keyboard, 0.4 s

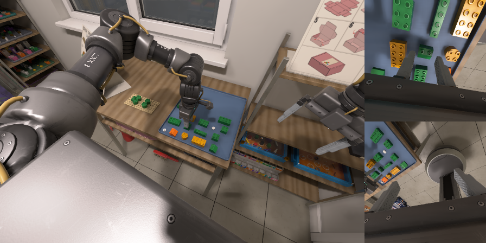R 325 335 218, -21 98 7, 64 18 -75, 110. L 30 566 436, 0 100 0, -44 0 -90, 40. Camera 621, 0 79 61, 100 0 0

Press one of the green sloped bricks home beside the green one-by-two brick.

L> f4
